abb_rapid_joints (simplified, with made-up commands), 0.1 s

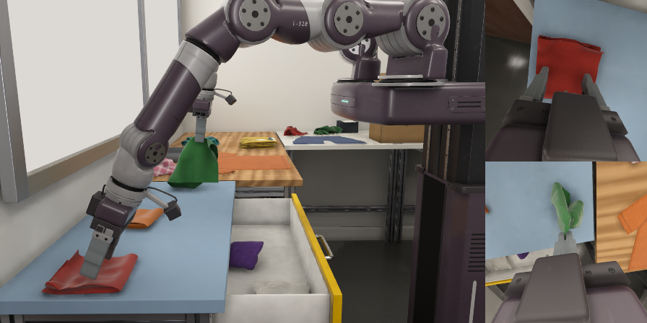R joints 10 36 32 77 -3 27 -8, 520 -276 965, 13 -5 -99, 0 -100 5, 2. L joints 16 89 -13 70 -148 -12 134, 637 327 832, 41 0 -91, 1 -100 0, 66. Torso joints 813. Base. Camera 376 994 1136, 1 -98 -19, -100 -1 -1
T_ROB_R: MoveAbsJ [10.2,36.1,32.3,77.0,-3.0,26.9,-7.7], v10, fine, tool0;
T_ROB_R: g_MoveTo 2.4;
T_ROB_L: MoveAbsJ [15.9,89.4,-13.2,69.9,-147.7,-12.1,134.0], v10, fine, tool0;
T_ROB_L: g_MoveTo 66.3;
Set_torso [812.9];
Set_base [0.0,0.0,0.0];

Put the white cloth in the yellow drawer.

T_ROB_R: MoveAbsJ [7.3,38.1,34.2,76.1,-10.6,23.5,2.4], v200, fine, tool0;
T_ROB_R: g_MoveTo 3.2;
T_ROB_L: MoveAbsJ [15.8,89.9,-13.3,68.8,-149.6,-12.6,136.2], v50, fine, tool0;
Set_base [-0.1,-0.1,0.0];
